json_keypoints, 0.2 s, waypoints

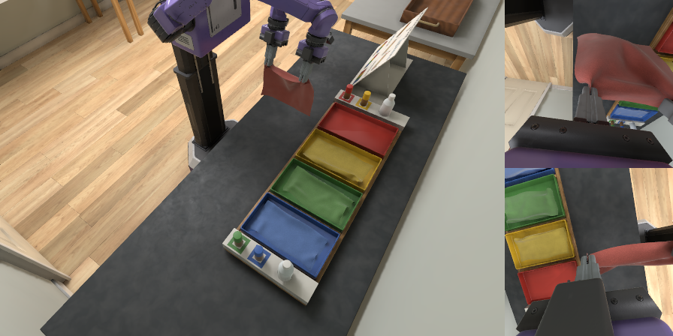R 537 -55 1074, 0 -34 -94, -100 0 0, 2. L 381 -55 1078, 0 -34 -94, 100 0 0, 2. Base. Camera 935 -860 1800, -35 43 -83, 80 60 -3
{"right": {"points": [537.4, -13.6, 1187.0, 547.9, -54.7, 1074.2, 525.9, -54.7, 1074.3]}, "left": {"points": [380.9, -13.7, 1191.0, 392.4, -54.6, 1078.3, 370.4, -54.7, 1078.2]}, "base": [0.0, 0.0, 0.000]}

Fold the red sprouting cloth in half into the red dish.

{"right": {"points": [537.7, -13.5, 1191.9, 547.1, -54.7, 1079.1, 527.1, -54.7, 1079.2]}, "left": {"points": [381.6, -15.5, 1195.8, 391.6, -54.6, 1082.3, 371.6, -54.6, 1082.3]}}
